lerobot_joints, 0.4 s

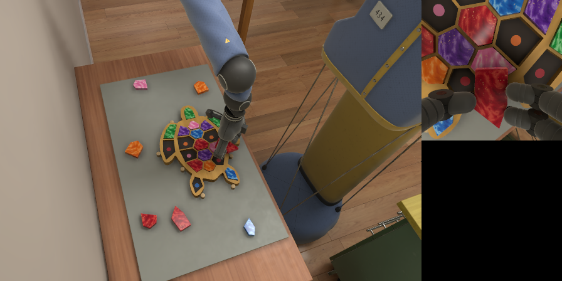R joints 92 26 -113 124 -71 -10 -32, 546 -61 924, -2 -1 -100, -79 -61 2, 32, tips 0 -29 159, 15 25 160, -15 25 160. Torso joints 825. Camera 886 384 1813, -28 -46 -84, -91 42 8
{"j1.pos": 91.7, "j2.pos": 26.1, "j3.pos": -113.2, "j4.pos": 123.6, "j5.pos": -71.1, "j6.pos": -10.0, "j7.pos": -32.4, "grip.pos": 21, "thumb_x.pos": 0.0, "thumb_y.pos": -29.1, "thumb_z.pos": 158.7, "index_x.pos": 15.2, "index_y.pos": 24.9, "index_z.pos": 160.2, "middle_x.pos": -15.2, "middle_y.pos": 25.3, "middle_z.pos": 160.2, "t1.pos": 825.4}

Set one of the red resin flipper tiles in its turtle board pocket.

{"j1.pos": 90.3, "j2.pos": 32.9, "j3.pos": -114.2, "j4.pos": 129.5, "j5.pos": -71.5, "j6.pos": -13.4, "j7.pos": -3.5, "grip.pos": 11, "thumb_x.pos": 0.0, "thumb_y.pos": -25.1, "thumb_z.pos": 157.0, "index_x.pos": 15.2, "index_y.pos": 21.3, "index_z.pos": 158.9, "middle_x.pos": -15.2, "middle_y.pos": 21.6, "middle_z.pos": 158.9, "t1.pos": 824.2}
